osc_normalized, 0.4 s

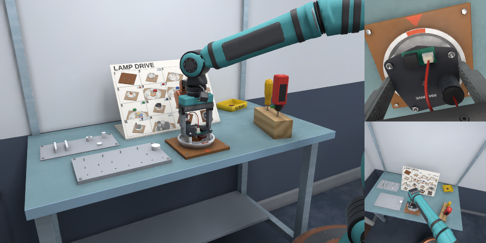R 615 -75 65, 0 1 -100, 70 71 1, 89. Base. Camera 369 840 410, 29 -90 -32, -95 -30 -3

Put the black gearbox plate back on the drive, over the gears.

[-0.004, -0.003, -0.021, 0.000, 0.000, 0.000, -0.44, 0.000, 0.000, 0.000]
